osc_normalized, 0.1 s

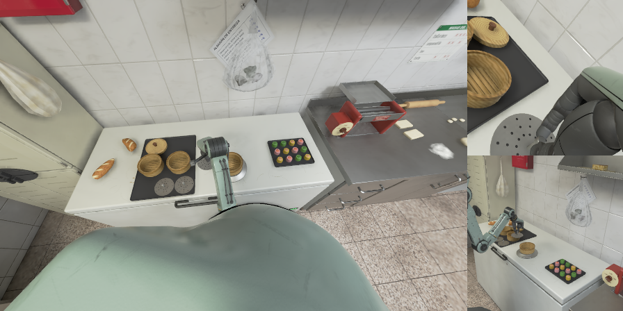R 433 353 173, 1 3 -100, 60 80 3, 0, tips 19 42 149, 21 69 151, 8 54 78, -13 50 70. Base. Head 26 56. Camera 94 32 847, 50 25 -83, 44 -90 0

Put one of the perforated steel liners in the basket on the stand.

[0.111, -0.126, -0.026, -0.001, 0.001, -0.036, 1.00, 0.000, 0.000, 0.000, 0.000, 0.000, 0.000, 0.000, 0.000, 0.000, 0.000, 0.000, 0.000, 0.000, 0.000, 0.000, 0.000, 0.000]
